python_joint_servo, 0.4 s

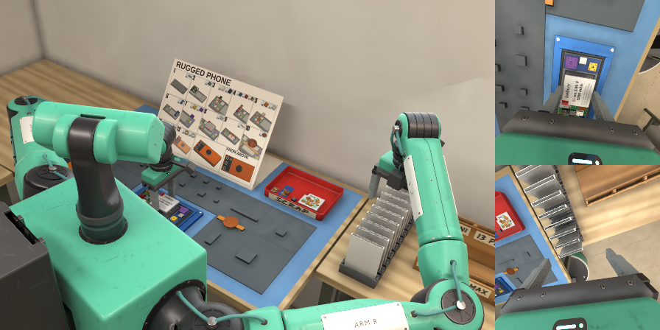R joints 90 37 -65 85 -93 115 -133, 647 -245 238, 0 0 -100, 0 -100 0, 110. L joints 76 72 -79 134 85 -91 -18, 404 311 48, 0 0 -100, -98 -18 0, 57. Torso joints 529. Base. Camera -245 -593 996, 59 54 -60, 70 -71 5
right.servo_j([1.565, 0.649, -1.126, 1.478, -1.621, 2.008, -2.325])
right.gripper.move(0.110)
left.servo_j([1.322, 1.265, -1.385, 2.344, 1.478, -1.583, -0.318])
left.gripper.move(0.057)
torso.move(0.529)
base.move(0.000, 0.000, 0.000)

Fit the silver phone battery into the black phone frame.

left.servo_j([1.306, 1.266, -1.394, 2.342, 1.457, -1.571, -0.320])
left.gripper.move(0.052)
